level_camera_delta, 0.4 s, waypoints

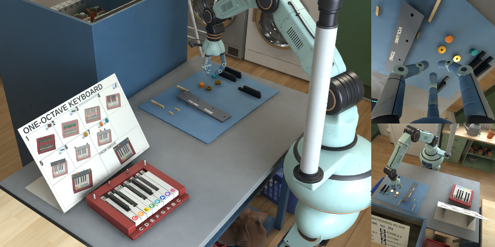R 121 1020 1783, -1 100 -1, 65 2 76, 22, tips 0 -19 147, 17 10 146, -17 10 147. Base. Camera 1140, 1 59 81, 100 -1 0

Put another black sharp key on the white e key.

R565519616501500500499t500500500i500500500m500500500 B500500500
